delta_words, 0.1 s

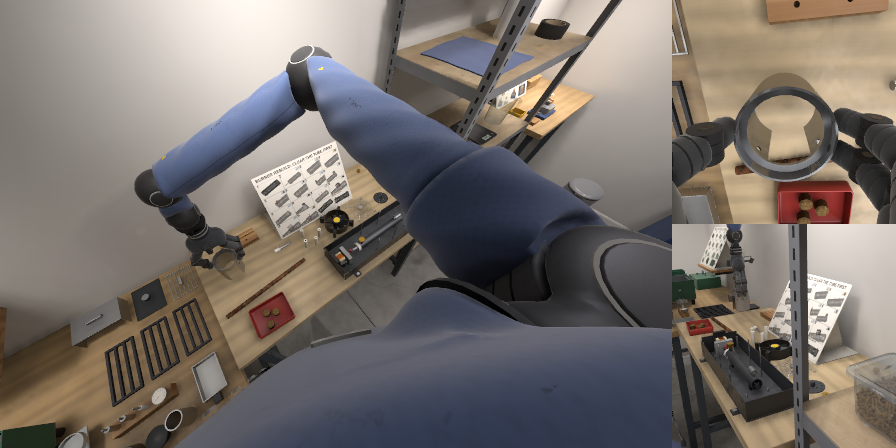R -404 735 360, 0 100 1, 88 0 48, 78, tips 0 -51 177, 15 50 178, -15 50 178. Base. Head -24 55. Camera 1731, 0 82 57, 100 0 0

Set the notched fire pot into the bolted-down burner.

R right 56 up 6 away 23 cw 7 close 15t500523496i500481498m500481498 B500500500
